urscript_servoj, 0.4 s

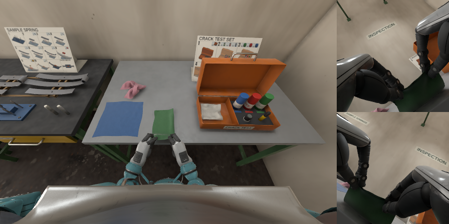R joints 3 28 -71 106 -99 -54 114, 339 -10 878, 78 35 -52, 52 11 85, 0, tips 15 38 125, 19 51 126, 5 51 126. L joints 9 40 -79 110 -96 -61 121, 339 71 878, 78 -35 -52, -52 10 -85, 0, tips 16 -40 126, 25 -49 125, 4 -51 126. Torso joints 353. Base. Head 0 54. Camera 126 0 1399, 58 0 -81, 0 -100 0
servoj([0.0545, 0.4851, -1.2375, 1.8417, -1.7266, -0.9387, 1.9979]) # right
rq_move(255) # right
set_thumb([0.015, 0.038, 0.125]) # right
set_index([0.019, 0.051, 0.126]) # right
set_middle([0.005, 0.051, 0.126]) # right
servoj([0.1628, 0.6935, -1.3716, 1.9154, -1.6704, -1.0711, 2.1033]) # left
rq_move(255) # left
set_thumb([0.016, -0.040, 0.126]) # left
set_index([0.025, -0.049, 0.125]) # left
set_middle([0.004, -0.051, 0.126]) # left
set_torso([0.353])
set_base([0.000, 0.000, 0.0000])
set_head([0.0012, 0.9479])

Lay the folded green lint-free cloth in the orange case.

servoj([0.0831, 0.5022, -1.1063, 2.1524, -1.1589, -0.8469, 1.5158]) # right
rq_move(253) # right
set_thumb([0.017, 0.063, 0.116]) # right
set_index([0.020, 0.034, 0.119]) # right
set_middle([0.005, 0.043, 0.122]) # right
servoj([0.2428, 0.7609, -1.2664, 2.2341, -1.1481, -0.9745, 1.7287]) # left
set_thumb([0.017, -0.064, 0.116]) # left
set_index([0.019, -0.035, 0.119]) # left
set_middle([0.005, -0.044, 0.122]) # left
